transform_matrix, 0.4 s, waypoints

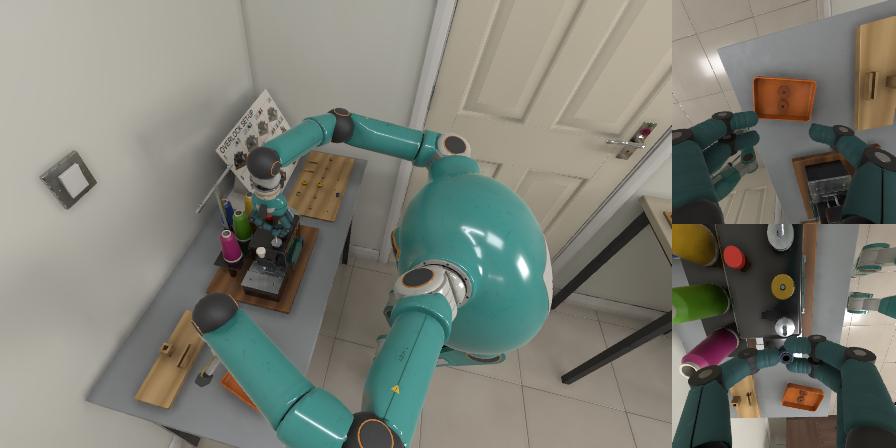R 494 96 211, 1 -1 -100, -100 -8 -1, 4, tips 0 -12 129, 12 9 131, -12 9 130. L 422 433 170, 1 1 -100, 98 -21 0, 50, tips 0 34 131, 12 -33 132, -12 -33 132. Base. Camera 179 618 918, 17 -64 -75, -95 -30 4
right matrix: 0.076 -0.997 0.010 0.494 -0.997 -0.076 -0.007 0.096 0.008 -0.010 -1.000 0.211; gripper: 0.004; thumb: 0.000 -0.012 0.129; index: 0.012 0.009 0.131; middle: -0.012 0.009 0.130
left matrix: 0.215 0.977 0.006 0.422 0.977 -0.215 0.007 0.433 0.008 0.005 -1.000 0.170; gripper: 0.050; thumb: 0.000 0.034 0.131; index: 0.012 -0.033 0.132; middle: -0.012 -0.033 0.132
base: 0.000 0.000 0.000

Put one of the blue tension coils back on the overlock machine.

right matrix: 0.076 -0.997 0.010 0.494 -0.997 -0.076 -0.007 0.089 0.008 -0.010 -1.000 0.194; gripper: 0.000; thumb: 0.000 -0.008 0.126; index: 0.012 0.004 0.128; middle: -0.012 0.004 0.128
left gripper: 0.049; index: 0.012 -0.033 0.131; middle: -0.012 -0.032 0.131
